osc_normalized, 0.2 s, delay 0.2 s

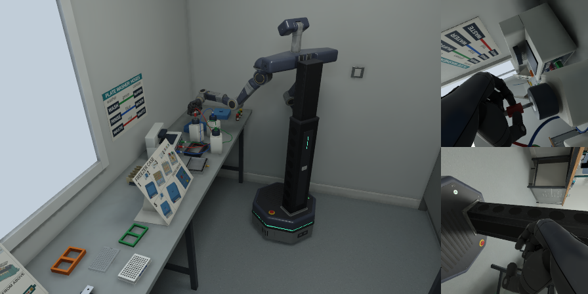R 150 -172 628, 0 71 -71, -100 -6 -6, 13, tips 17 27 106, 17 67 108, 6 43 74, -10 41 66, -22 39 60. L 356 594 1005, -93 17 -32, -17 -99 -4, 4, tips 20 -33 107, 19 -59 108, 6 -45 63, -11 -43 56, -22 -42 51. Base. Camera -1568 1347 1906, 78 -38 -49, -45 -89 -2

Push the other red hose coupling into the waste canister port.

[0.000, 0.000, 0.000, 0.000, 0.000, 0.000, 0.72, 0.000, 0.000, 0.000, 0.000, 0.000, 0.000, 0.000, 0.000, 0.000, 0.000, 0.000, 0.000, 0.000, 0.000, 0.000, 0.000, -0.001, 0.003, 0.000, 0.000, 0.000, 1.00, -0.007, 0.024, 0.016, -0.003, -0.019, 0.020, 0.000, 0.000, -0.007, 0.000, 0.000, 0.000, 0.000, 0.000, 0.000, 0.000, 0.000, 0.000]
